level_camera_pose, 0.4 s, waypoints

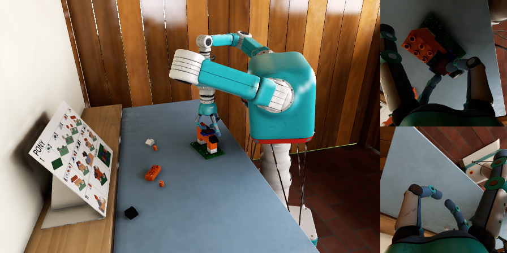R 64 452 1583, 0 100 0, 8 1 -100, 11, tips 0 -13 111, 96 0 108, 0 12 111, -92 0 112. L 49 537 1100, 0 100 0, 90 0 43, 17, tips 0 15 110, 95 0 109, 0 -15 110, -94 0 111. Base. Camera 651, -2 43 90, 100 5 0
R516613646500600500508501400011t500500500i500500500m500500500r500500500 L512634525500600500590500543017t500500500i500500500m500500500r500500500 B500500500

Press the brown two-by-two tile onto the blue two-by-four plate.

R516613646500600500508501400012r497500497 L512636525500600500590500543004t500496498i500500501m500506497r499500499
